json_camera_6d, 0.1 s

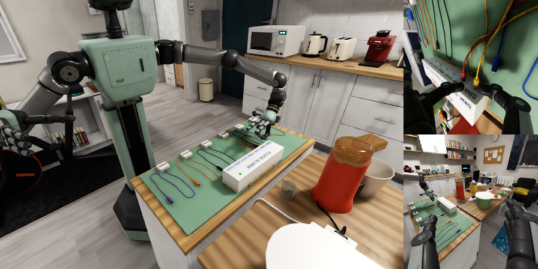R -396 -11 510, 99 15 -2, -9 46 -88, 126, tips 0 -75 145, 23 74 147, 0 74 147, -23 74 147. L 291 20 984, -40 91 -3, 61 30 73, 21, tips 0 20 129, 23 -102 129, 0 -19 130, -23 -101 131. Base. Camera 624, -4 -85 -53
{"right": {"position": [-0.396, -0.011, 0.510], "rotation": [0.121, -0.874, -0.471, -0.089, 0.463, -0.882], "gripper": 0.126, "thumb": [0.000, -0.075, 0.145], "index": [0.023, 0.074, 0.147], "middle": [0.000, 0.074, 0.147], "ring": [-0.023, 0.074, 0.147]}, "left": {"position": [0.291, 0.020, 0.984], "rotation": [-0.679, -0.277, 0.680, 0.613, 0.296, 0.732], "gripper": 0.021, "thumb": [0.000, 0.020, 0.129], "index": [0.023, -0.102, 0.129], "middle": [0.000, -0.019, 0.130], "ring": [-0.023, -0.101, 0.131]}, "base": [0.000, 0.000, 0.000]}

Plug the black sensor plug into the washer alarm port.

{"right": {"position": [-0.396, -0.012, 0.511], "rotation": [0.121, -0.874, -0.470, -0.090, 0.462, -0.882], "gripper": 0.126, "thumb": [0.000, -0.075, 0.145], "index": [0.023, 0.074, 0.147], "middle": [0.000, 0.074, 0.147], "ring": [-0.023, 0.074, 0.147]}, "left": {"position": [0.266, 0.016, 0.973], "rotation": [-0.666, -0.239, 0.707, 0.666, 0.235, 0.708], "gripper": 0.021, "thumb": [0.000, 0.020, 0.129], "index": [0.023, -0.102, 0.129], "middle": [0.000, -0.019, 0.130], "ring": [-0.023, -0.103, 0.128]}, "base": [0.000, 0.000, -0.001]}
